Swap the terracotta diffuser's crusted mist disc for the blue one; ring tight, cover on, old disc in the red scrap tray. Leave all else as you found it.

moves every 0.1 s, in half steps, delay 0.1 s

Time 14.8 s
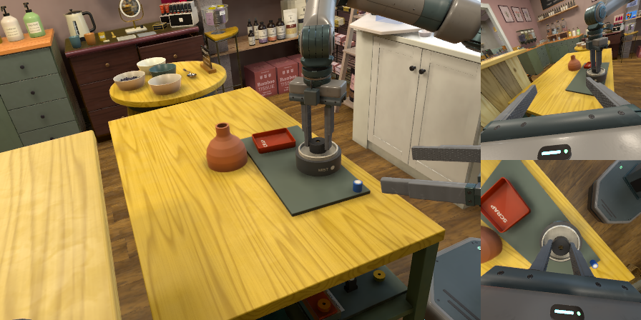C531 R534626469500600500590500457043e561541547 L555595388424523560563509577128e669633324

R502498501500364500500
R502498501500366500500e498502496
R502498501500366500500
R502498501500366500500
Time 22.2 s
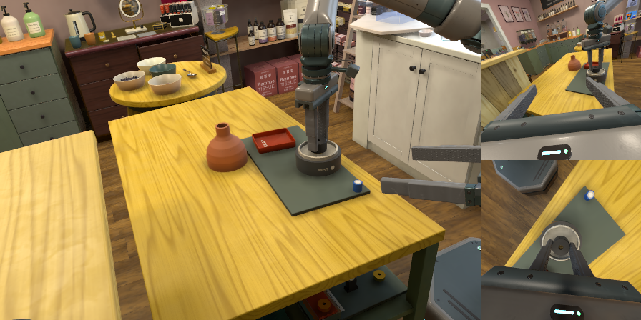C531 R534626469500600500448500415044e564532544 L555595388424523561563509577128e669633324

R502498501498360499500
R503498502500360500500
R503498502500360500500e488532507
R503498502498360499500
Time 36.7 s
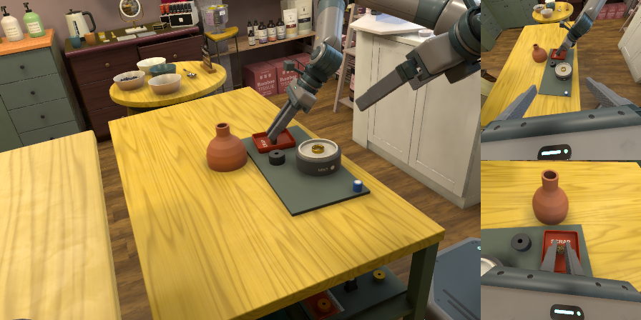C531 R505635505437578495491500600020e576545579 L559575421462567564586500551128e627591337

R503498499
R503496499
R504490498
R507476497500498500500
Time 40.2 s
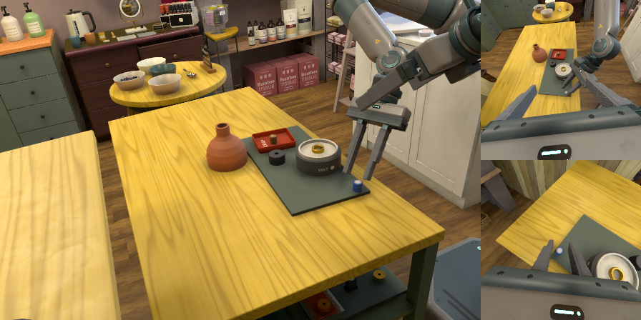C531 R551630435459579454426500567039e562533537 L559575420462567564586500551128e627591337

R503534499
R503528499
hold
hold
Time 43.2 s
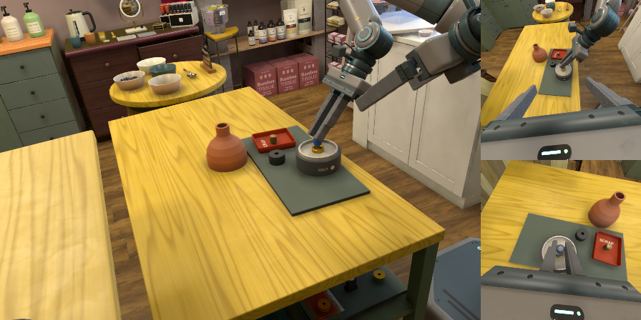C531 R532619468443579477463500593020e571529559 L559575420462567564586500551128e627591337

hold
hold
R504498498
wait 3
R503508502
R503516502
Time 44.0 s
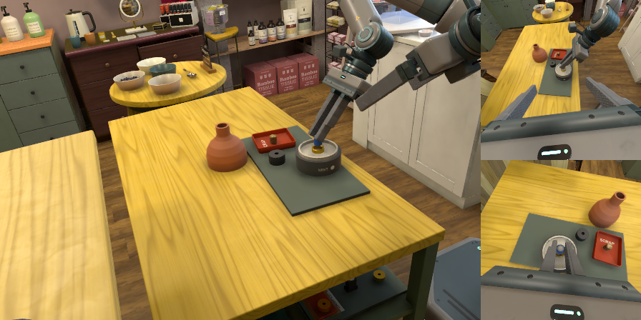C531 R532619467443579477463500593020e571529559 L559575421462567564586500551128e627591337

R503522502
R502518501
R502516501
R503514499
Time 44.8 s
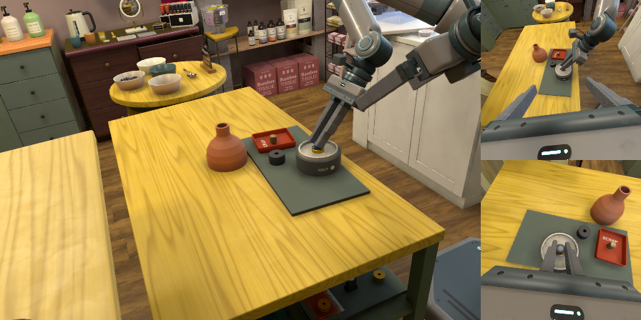C531 R532625468443579477463500593020e569531558 L559575421462567564586500551128e627591337

R502498501500500500540
hold
R503496499
R503492499
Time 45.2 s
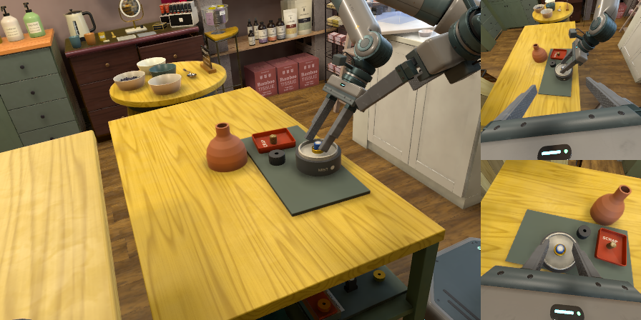C531 R532625468443579477463500593060e569532558 L559575421462567564586500551128e627591337

R503480499501502498500
R499468502500502496500
R487464506502506489500e514476504
R472468513502508482500e515480507
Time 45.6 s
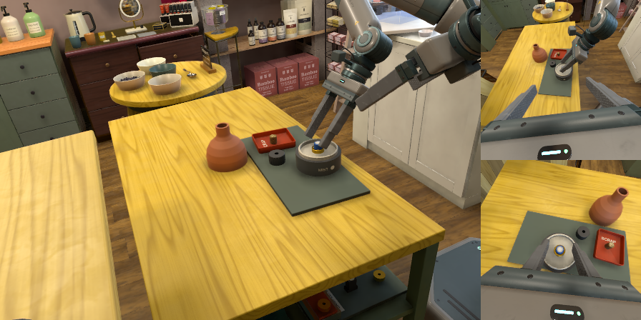C531 R532622468444580478463500593060e570530559 L559575421462567564586500551128e627591337

R458478518505514474500e508484498
R450488522503518469500
R448496521506520466500
R451502521507520464500
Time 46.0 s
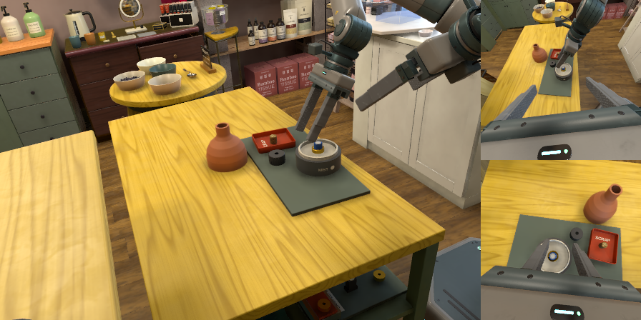C531 R525619471455588484471503596060e573527559 L559575421462567564586500551128e627591337

R454506520507520464500
R457510520507520464500
R458516521507522464500
R461522520508522465500
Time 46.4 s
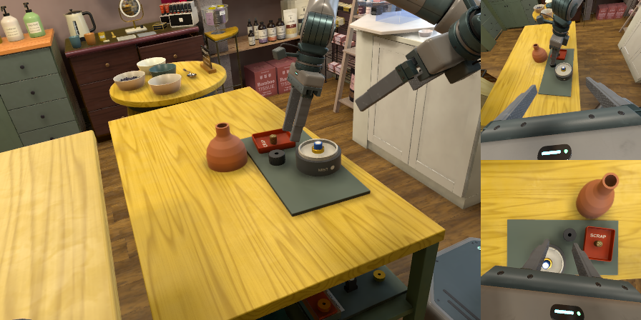C531 R517620475473596491484504599060e570527554 L559575421462567564586500551128e627591337

R461532520507522467500
R463540517508520469500
R472548513506516473500
R483548508506512480500
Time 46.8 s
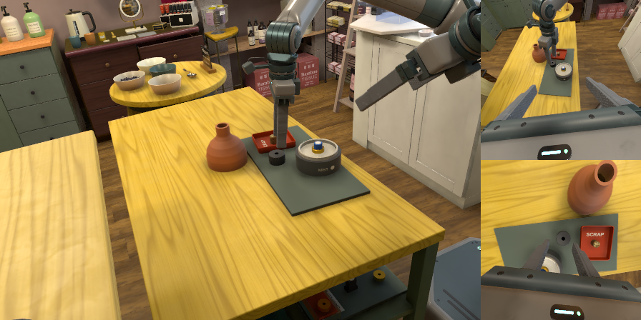C531 R510626478493600498496502600060e564533547 L559575421462567564586500551128e627591337

R494534506503508488500
hold
R502502501
hold
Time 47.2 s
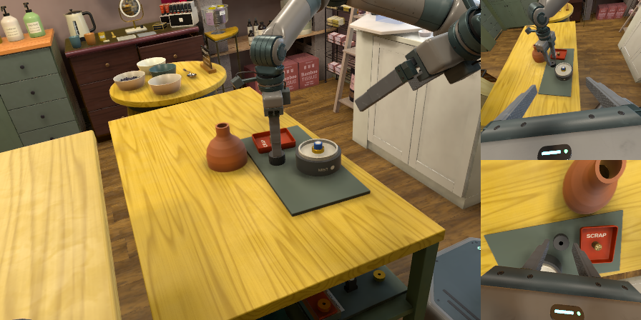C531 R508631479500600500501500600060e561539542 L559575421462567564586500551128e627591337

hold
hold
R502516501
R502534501
R502542501
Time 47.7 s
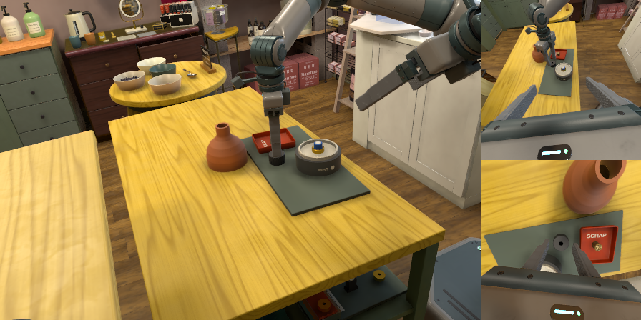C531 R508632479500600500501500600060e560539542 L559575420462567564586500551128e627591337

R503534499
R503518499
R503508499
hold
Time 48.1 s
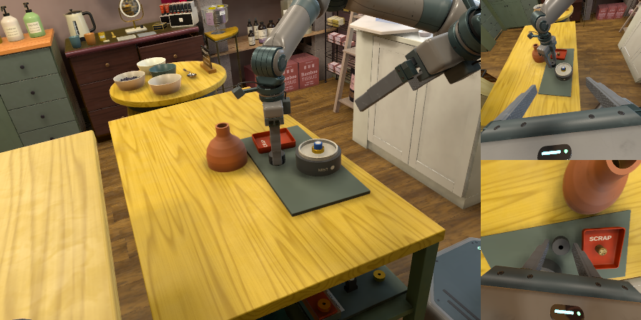C531 R508638479500600500501500600060e559542541 L559575421462567564586500551128e627591337

hold
hold
R503496499500500500460
R503496499500500500460
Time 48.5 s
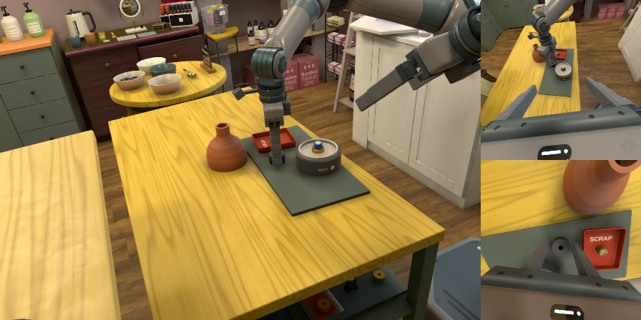C531 R508639479500600500501500600060e559542541 L559575421462567564586500551128e627591337

R503496499500500500460
R503498499502500501490
R503496499502500501490
R503486499500498500490
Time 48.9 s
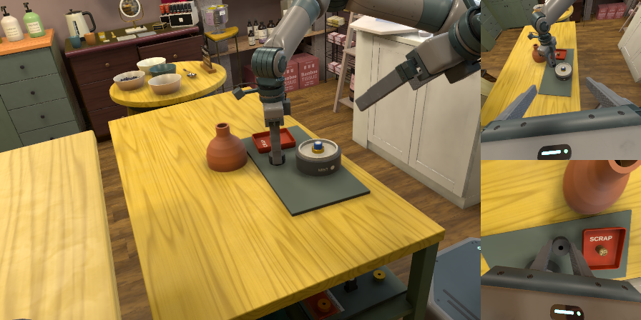C531 R508639479500600500501500600043e559542541 L559575421462567564586500551128e627591337

R503468499500496500500
R508442498500484500500
R518422495500468500500
R537408486500450500500
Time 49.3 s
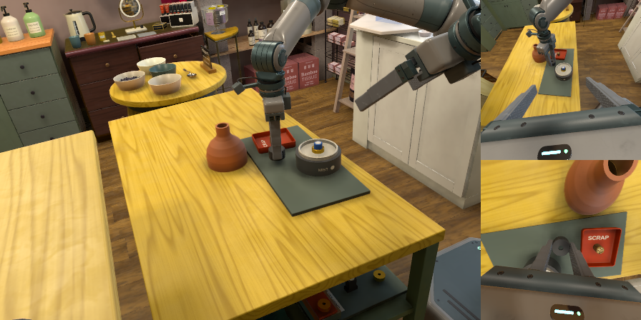C531 R508633479500600500496500600043e560540541 L559575421462567564586500551128e627591337

R556408479500434500500
R579420470500424500500
R594438465501420498500
R603464462501426498500
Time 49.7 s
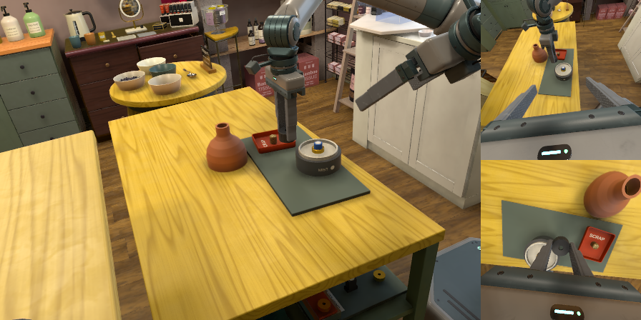C531 R517619475499600500459500591043e564533544 L559575421462567564586500551128e627591337

R599486464501436498500
R578510471499454497500
R552520481498472499500
R528520490
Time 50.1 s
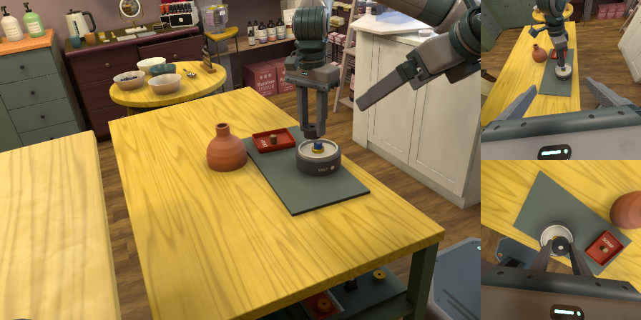C531 R532617469500600500430499572043e566530546 L559575420462567564586500551128e627591337

hold
hold
R503498499500500500500
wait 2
R500510500500488500500
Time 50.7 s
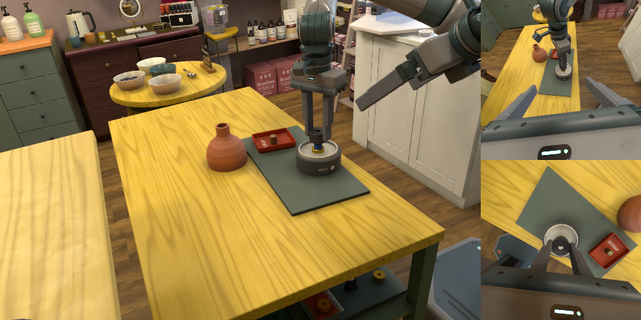C531 R535619469500600500428500569043e565531546 L559575421462567564586500551128e627591337

R500522500500476500500
R500528500500470500500
R502526501500470500500
R502520501500476500500
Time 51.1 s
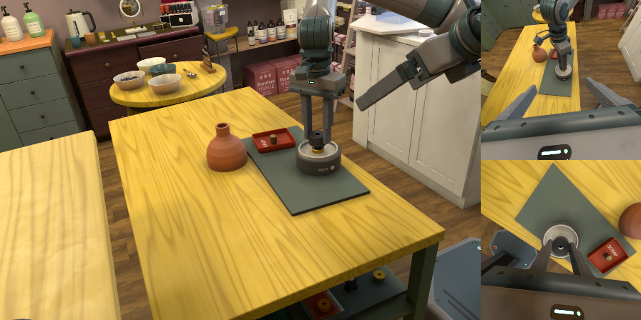C531 R534622469500600500421500562043e564533546 L559575420462567564586500551128e627591337

R502518501500488500500
R503512499500532500500
R502506501500580500500
R504504500500618500500
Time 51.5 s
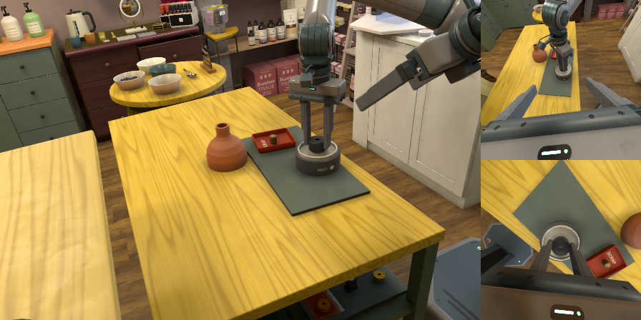C531 R534626469500600500417500556043e563535545 L559575421462567564586500551128e627591337

R504504500500634500500
R504504500500638500500
R506504499500638500500
R506504499500638500500
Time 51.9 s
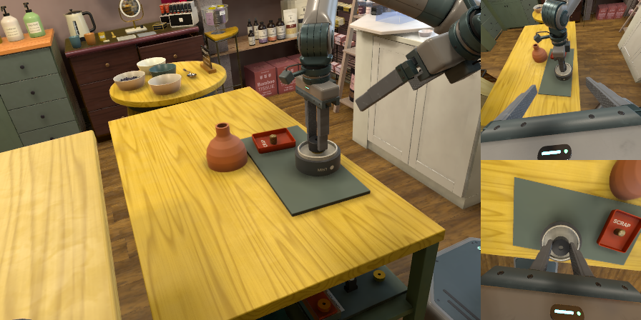C531 R534626469500600500474500597043e565530543 L559575421462567564586500551128e627591337

R504504498500638500500
R504504498500638500500e506476475
R504504498500638500500e502488482
R504504498500638500500e499498490
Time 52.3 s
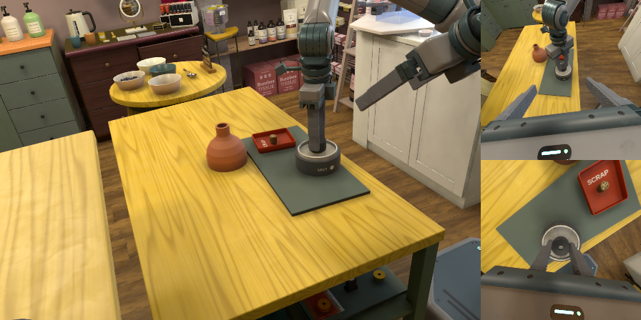C531 R534626469500600500550500587043e567524540 L559575421462567564586500551128e627591337

R504504498500638500500e497502493
R504504498500638500500e496504495
R504504498500638500500e494506494
R504504498500638500500e494506494
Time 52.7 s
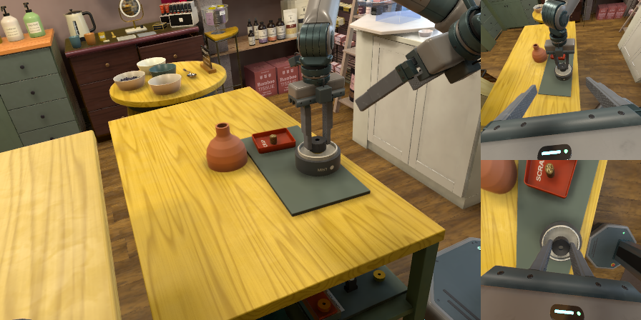C531 R534626469500600500597500525043e568523539 L559575421462567564586500551128e627591337

R504504498500638500500e494506494
R504504498500638500500e494506494
R504504498500638500500e495506492
R503504499500638500500e495506492
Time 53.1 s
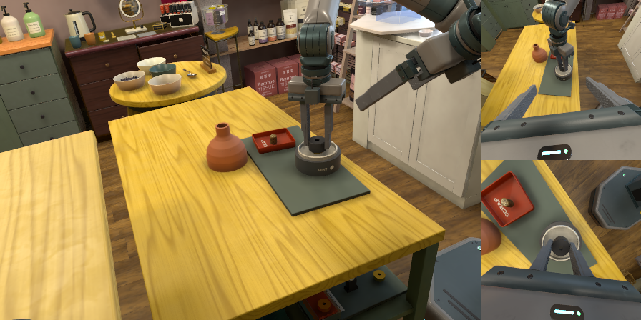C531 R534626469500600500586500449043e568523539 L559575421462567564586500551128e627591337

R503504499500638500500e495506492
R503504499500638500500e494506494
R503504499500638500500e494508494
R503504499500638500500e494508494
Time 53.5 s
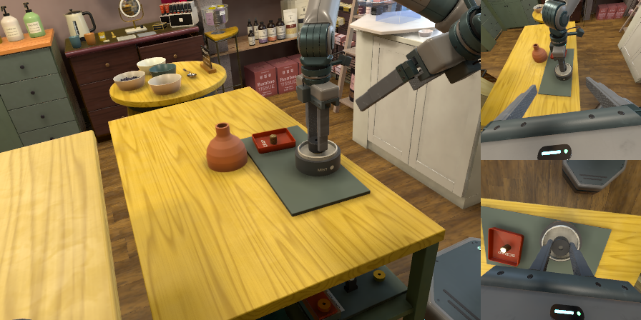C531 R534626469500600500524500403043e568523539 L559575420462567564586500551128e627591337

R503504499500638500500e495508492
R503504499500638500500e494506494
R503504499500638500500e494506494
R503504499500638500500e494508494
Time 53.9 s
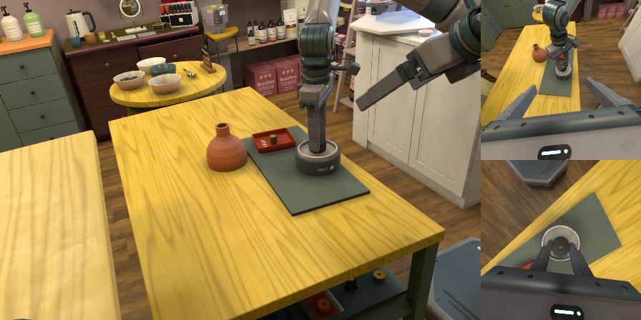C531 R534626469500600500448500415043e568523539 L559575420462567564586500551128e627591337

R503504499500638500500e494508494
R503504499500638500500e494508494
R503504499500630500500e494506494
R503502499500594500500
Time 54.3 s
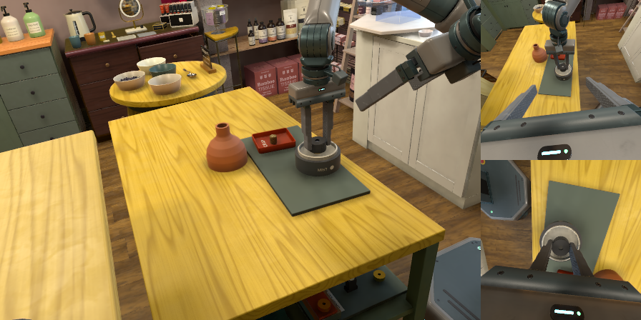C531 R534626469500600500403500477043e568523539 L559575420462567564586500551128e627591337

R503502499500552500500
hold
hold
hold
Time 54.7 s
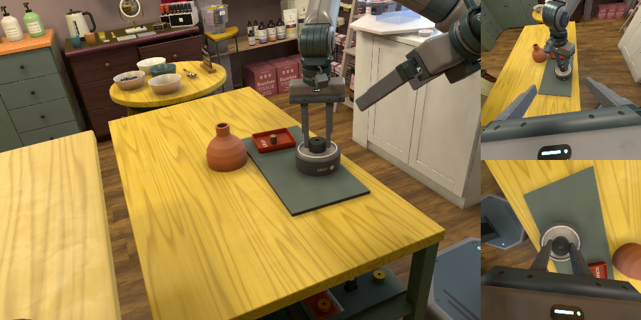C531 R534626469500600500402500518043e568523539 L559575421462567564586500551128e627591337

hold
R503500499500500500512
R503498499
R503496499
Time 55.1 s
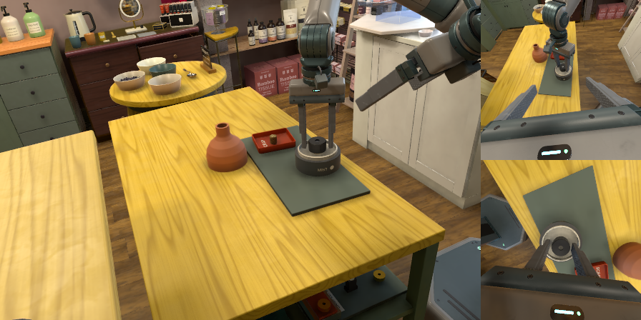C531 R534627469500600500402500519055e568523539 L559575420462567564586500551128e627591337

R504494500500494500500
R504496500500456500500
R503498499500412500500e484534514
R502498501500378500500
